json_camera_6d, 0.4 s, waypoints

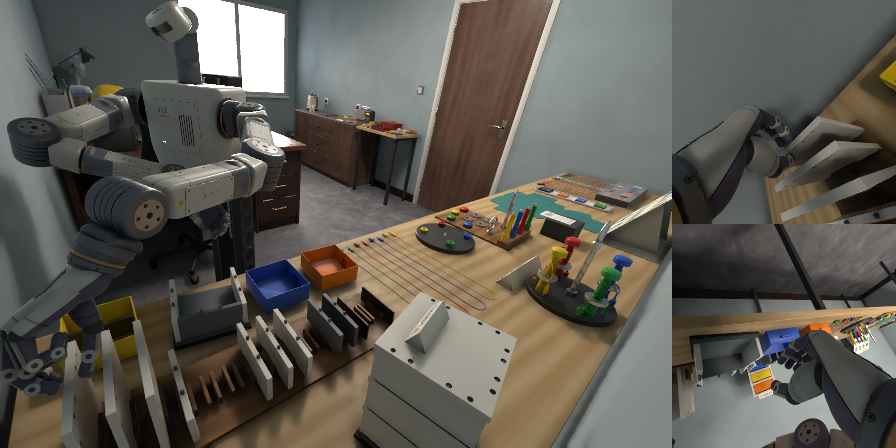R -348 15 818, 46 42 -78, 56 54 62, 27, tips 15 26 125, 21 67 125, 4 68 125, -12 69 122, -28 71 109. L -338 189 379, 14 98 15, 81 -20 56, 16, tips 15 -31 124, 24 -62 126, 6 -63 125, -10 -40 66, -21 -39 59. Base. Camera 1314, 8 -89 -44
{"right": {"position": [-0.348, 0.015, 0.818], "rotation": [-0.685, 0.729, -0.012, 0.564, 0.541, 0.624], "gripper": 0.027, "thumb": [0.015, 0.026, 0.125], "index": [0.021, 0.067, 0.125], "middle": [0.004, 0.068, 0.125], "ring": [-0.012, 0.069, 0.122], "little": [-0.028, 0.071, 0.109]}, "left": {"position": [-0.338, 0.189, 0.379], "rotation": [-0.575, -0.040, 0.817, 0.806, -0.200, 0.557], "gripper": 0.016, "thumb": [0.015, -0.031, 0.124], "index": [0.024, -0.062, 0.126], "middle": [0.006, -0.063, 0.125], "ring": [-0.010, -0.040, 0.066], "little": [-0.021, -0.039, 0.059]}, "base": [0.000, 0.000, 0.000]}

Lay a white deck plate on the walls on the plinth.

{"right": {"position": [-0.348, 0.015, 0.818], "rotation": [-0.685, 0.729, -0.012, 0.564, 0.540, 0.624], "gripper": 0.027, "thumb": [0.015, 0.026, 0.125], "index": [0.021, 0.068, 0.126], "middle": [0.004, 0.068, 0.124], "ring": [-0.012, 0.069, 0.122], "little": [-0.027, 0.071, 0.109]}, "left": {"position": [-0.339, 0.204, 0.386], "rotation": [-0.576, -0.042, 0.816, 0.806, -0.196, 0.559], "gripper": 0.017, "thumb": [0.015, -0.032, 0.124], "index": [0.024, -0.062, 0.126], "middle": [0.006, -0.063, 0.125], "ring": [-0.010, -0.040, 0.066], "little": [-0.021, -0.039, 0.059]}, "base": [0.000, 0.000, 0.000]}
